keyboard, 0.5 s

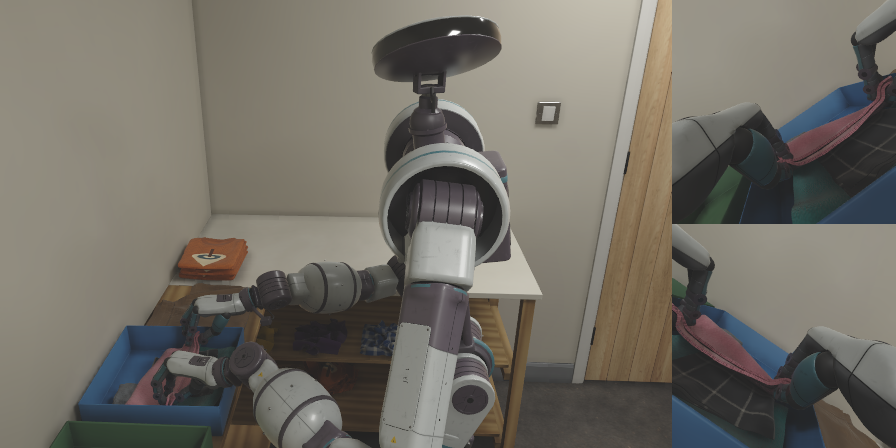R -380 938 1374, -55 83 -6, -83 -55 -9, 0, tips 24 43 154, 32 64 155, 6 63 154. L -388 940 1156, -53 84 10, 82 54 -16, 1, tips 19 -41 153, 30 -62 155, 3 -63 155. Base. Camera 1815, 0 41 91, 100 0 0

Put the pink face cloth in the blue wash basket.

R> d5 f6 s1 e1 x1 L> d5 f9 i1 e1 x1
